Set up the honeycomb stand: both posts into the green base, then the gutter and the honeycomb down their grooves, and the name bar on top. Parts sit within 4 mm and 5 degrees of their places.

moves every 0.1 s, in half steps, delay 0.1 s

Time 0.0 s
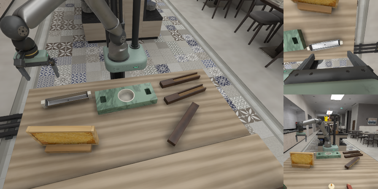C550 R396632377500600500403500475110e436559456

hold
R500496500
R500484500e500484500
R500470500e500468500
R500458500e500460500
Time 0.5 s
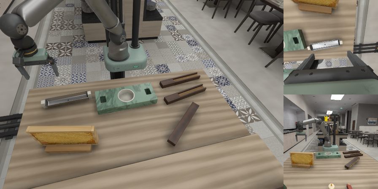C550 R395628377500600500403500475110e436556456

R500450500e502460500
R500454500e502460500
R500458500e500460500
R500462500e498460500
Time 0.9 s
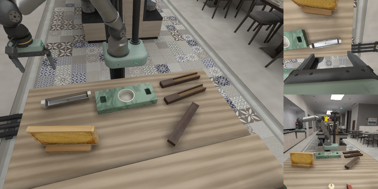C550 R396618377500600500403500475110e436547456

R500462500e500460500
R500462500e500460500
R500460500e500460500
R500460500e500460500
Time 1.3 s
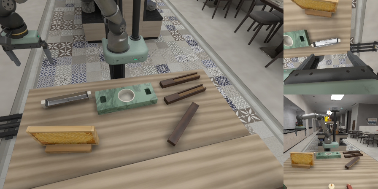C550 R395609377500600500403500475110e436538457

R500462500e500460500
R500468500e498460500
R500480500e498468498
hold
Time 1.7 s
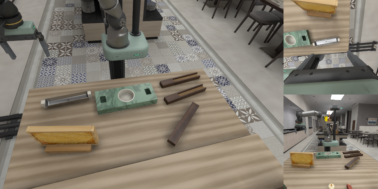C550 R395602377500600500403500475110e436529456

hold
hold
hold
hold
R520506503502494500460
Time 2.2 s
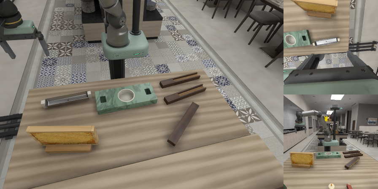C550 R396602377500600500403500475110e436529456

R544514508506488502500
R571522514508482504500
R593530519510474505500
R607534522512470505500
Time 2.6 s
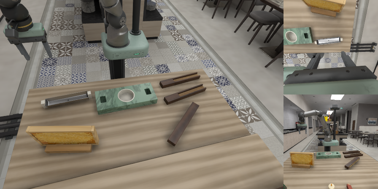C550 R407606379498600504406499465070e442526459

R613536522514468505500
R613538522514468507500
R613538522514468509500
R613538522512468509500
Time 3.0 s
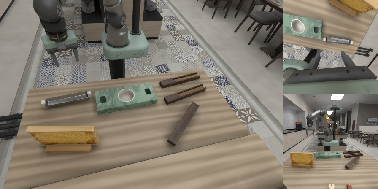C550 R436616385489598514420500440070e451523459

R613538520512468509500
R613538520512468509500
R613538520509468511500e523508477
R611536520509468511500e526510471
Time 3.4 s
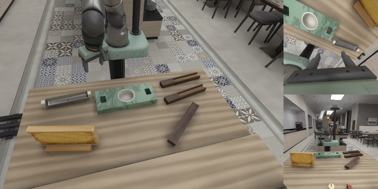C550 R458623389479596518435500424070e458524456

R611538520509470511500e532514464
R611540518507468512500
R611538518507468512500
R611538518505468512500
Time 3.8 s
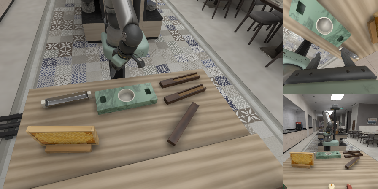C550 R486633394464592516459500409070e467528447

R611540516505468512500
R611540518503470512500
R611540516503470512500
R611540516503468514500
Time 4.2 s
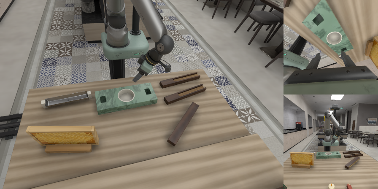C550 R508641397453588510479500402070e482537436

R611542514501468514500e584558458
R611542516499468512500
R611542516499468512500
R613542514499470512500
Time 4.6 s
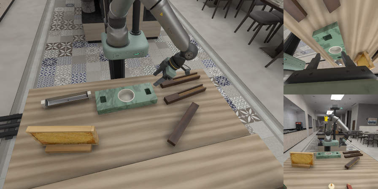C550 R533650400443582498504500400070e502550429

R612544512497470512500
R611544514497470512500
R609544514497470512500e595582515
R604546511495472512500e587584523
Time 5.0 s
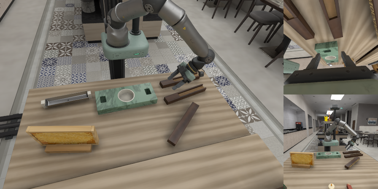C550 R558660403437576483527501404070e524568431

R594544511495474510500
R570536508496480506500
R542526502498488502500
R516514499
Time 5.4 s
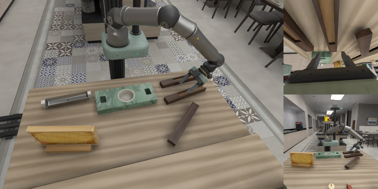C550 R577669406436571470542500409070e538582436

R504504498500498500500
R500500500
hold
R498504500
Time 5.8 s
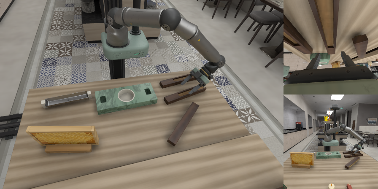C550 R578670406436571469544500410070e538582437

R492520496
R488538491
R488552493
R490554495
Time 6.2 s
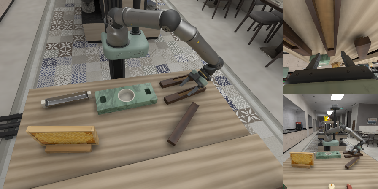C550 R576676405436571469544500410070e539586435

R494546498
R498532498
R502516500
hold
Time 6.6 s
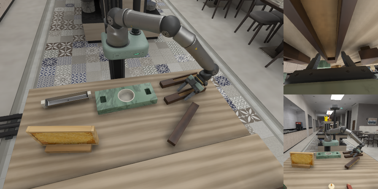C550 R575685404436571469544500410070e540591435

hold
hold
R498500500500502500460
R498500500500502500460
R500500500500500500460
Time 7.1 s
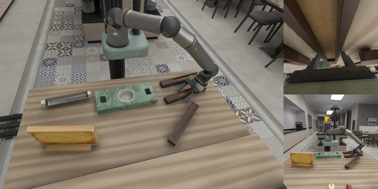C550 R575685404436571470543500410053e540591435

R500500500500498500460
R500500500500500500490
R500500500500500500490
R500490500500500498490
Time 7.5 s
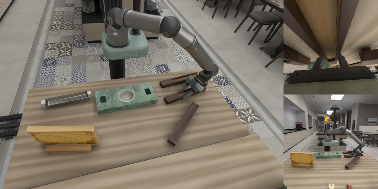C550 R575685404436571470543500410044e540591435

R500470500e490478495
R494444500505502490500e467446484
R482424501511504475500e431402472
R470412500520506457500e392374462
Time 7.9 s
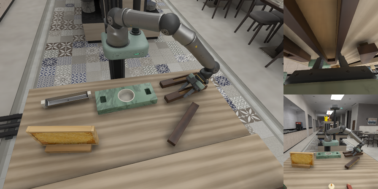C550 R574676404441575472543500410044e532578432

R464410502525506445500e360368462
R458412504527508441500e341380472
R452416503527508439500
R442424501525508437500e329408507
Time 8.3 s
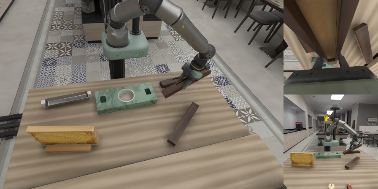C550 R565657405476597490538500408044e498551426

R434432501525508437500e336416531
R426442498523506439500e349432544
R422456496521506443500e360458541
R418466494521506447500e362484529
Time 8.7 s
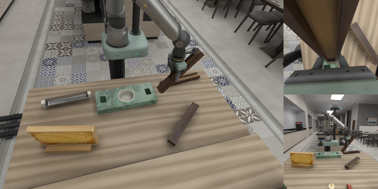C550 R550644405522597507534499406044e465537434

R410478493519506449500e357508518
R404488491517506449500e351530512
R410498491514504455500e358552502
R426510494510502464500e374566497
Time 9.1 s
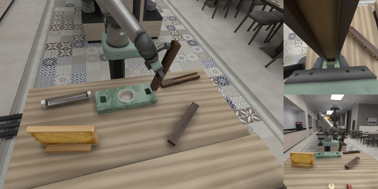C550 R530640404557580517529500404044e433542437

R454520498507502478500e418556492
R482524499e467532488
R498518498500500498500e495514490
R500506500
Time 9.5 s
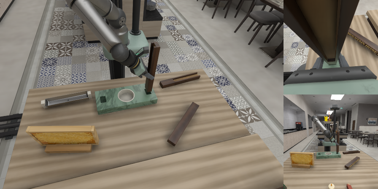C550 R522644403568571520528500404044e422551435

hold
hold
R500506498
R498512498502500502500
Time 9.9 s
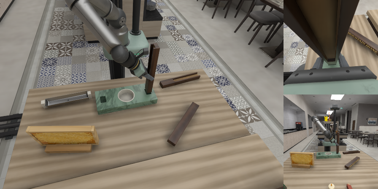C550 R522644403568570520528499404044e422551435

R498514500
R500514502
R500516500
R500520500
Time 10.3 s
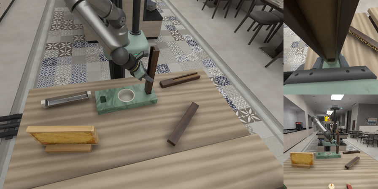C550 R522648403568571520528500404044e423553433

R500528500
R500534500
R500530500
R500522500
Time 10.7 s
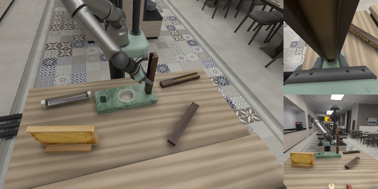C550 R522654403568571520528500404044e422557429

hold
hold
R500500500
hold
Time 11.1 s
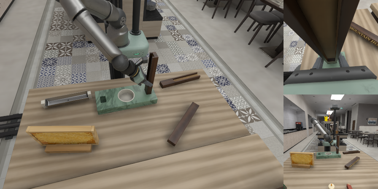C550 R522656403568571520528500404044e423558428

R500500500500500500526
hold
R498496498
R486484495
R472470493
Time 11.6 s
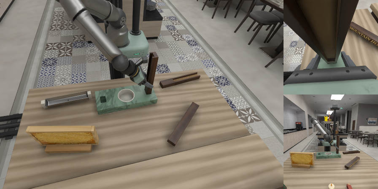C550 R521655403568571520529501404070e422557430

R463458488
R461444488
R461422488500500502500
R466402490498498506500
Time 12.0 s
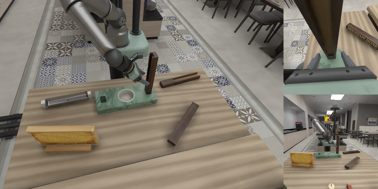C550 R512642400567571520528500404070e418549440

R474388493497498510500
R482382497497500516500
R498382504493500524500
R515386513490498532500
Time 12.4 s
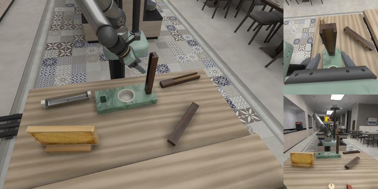C550 R508619399560578518528500404070e428532458

R539408524488498539500
R558434533488498543500
R568466538488496543500
R568492536488496539500
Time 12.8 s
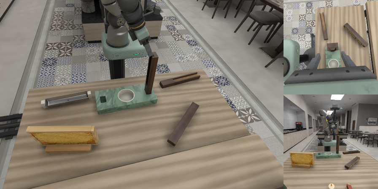C550 R517601405533594510530500405070e455519473

R566506536488498535500
R564518535488498531500
R562528533490498530500
R560534533491498528500
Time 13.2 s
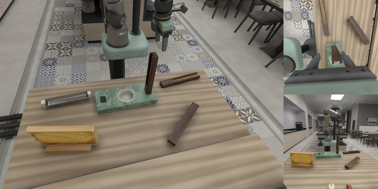C550 R532604413506600502532500405070e465519468

R562542535491498528500
R564548537491498528500
R568560538490498530500
R574570542488496531500
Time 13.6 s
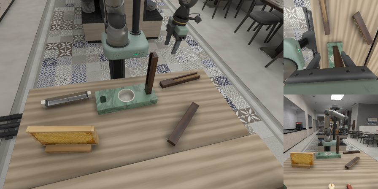C550 R545614420484599495533501405070e478526452

R576580542488496531500
R574586542488496531500
R570588540488496529500e630584463
R566592538489496527500e629592477
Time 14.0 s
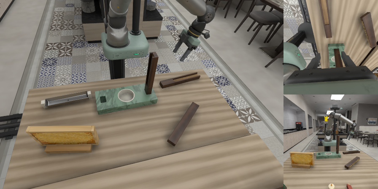C550 R562632429460591486535501406070e507542440

R560594535489498527500e624598495
R558598533489498525500
R555598529491496524500
R547594525493496522500
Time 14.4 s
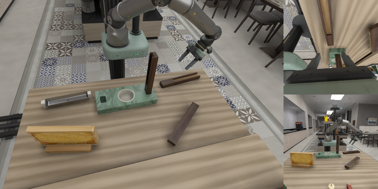C550 R575653436443579478536500407070e533566442

R533580520493498516500
R519560511495498510500
R510534505498498504500
R504514502
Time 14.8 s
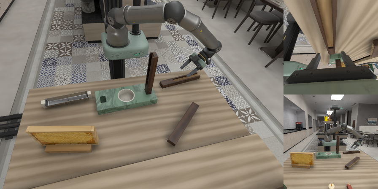C550 R582669440434571473538501407070e544580446

hold
hold
hold
R494518496
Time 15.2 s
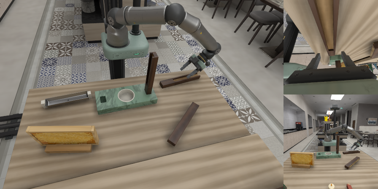C550 R582670440435571473538500408070e544580446

R488540493
R488552493e503532486
R490556497
R494546498
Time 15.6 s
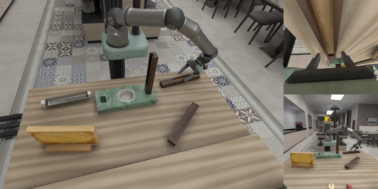C550 R579680439435571473538500408070e545586444

R498530500
R500516500
hold
hold
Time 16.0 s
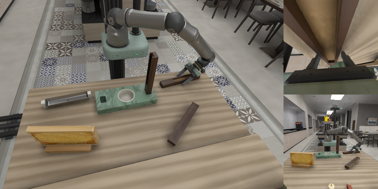C550 R579685439435571473538500408070e546589444

hold
R500500500500502500460
R500500500500502500460
R500500500500500500460
R500500500500500500490
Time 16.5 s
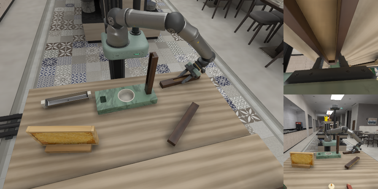C550 R579685439434571474538500407043e546589444

R500488500500500500490
R500468500500500500490
R492440500500508498500
R480414501500522496500
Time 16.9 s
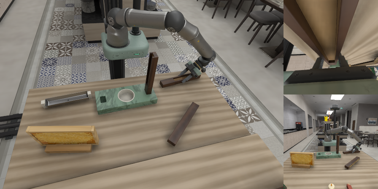C550 R579680439435571474537500407044e544583444

R464396500502536494500e443420471
R452386497503546490500e426412464
R442384495503554488500
R436386495501558486500
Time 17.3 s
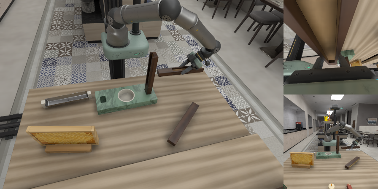C550 R570657439435576494508500400044e528563437

R434392491499562486500
R431396486497564484500
R427400482495564484500
R425406478491566483500
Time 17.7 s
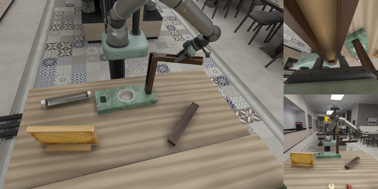C550 R555634436449584521462500408044e502541439

R425414474489566483500
R423424470485564483500
R422432466481564485500
R420440462479562487500
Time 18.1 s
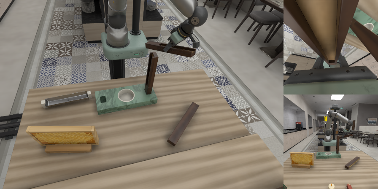C550 R538616430476592531422500438044e480524458

R418450458477562489500
R416458453474562491500
R416466452472560495500
R415476449470558498500
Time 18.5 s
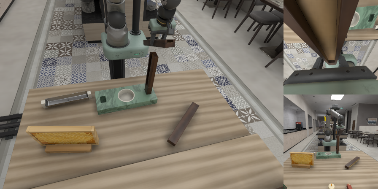C550 R520605420497598519402501482044e472517481

R413486447468558502500
R411494447468558504500
R411502445466558508500
R411512443465558514500
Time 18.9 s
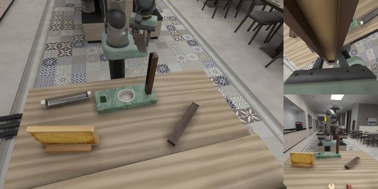C550 R500603409499600495404501528044e472516494

R411522443467556518500
R411532445469556522500
R411542447471556526500
R413550449472554531500
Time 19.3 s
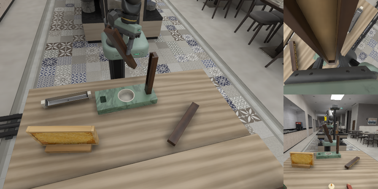C550 R480609397477594475425500567044e471516489

R417562450474552533500
R420572452476552535500e467524364
R432576460482546535500
R450574469486534529500
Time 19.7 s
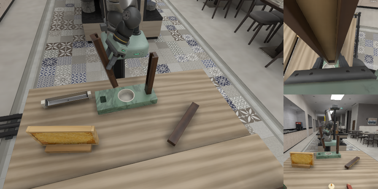C550 R461623386444579475459500591044e465521462

R473562481493522520500
R490546491
R500526498
R504510500
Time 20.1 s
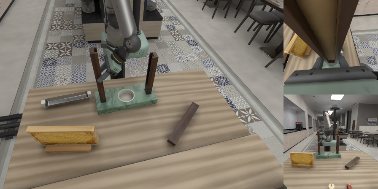C550 R455635383433571480472500596044e465527448

hold
hold
hold
R500506500498500502500
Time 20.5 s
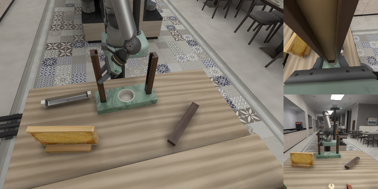C550 R456636383433571480471500596044e465527448

R498512500
R498514500
R500514500
R502518500
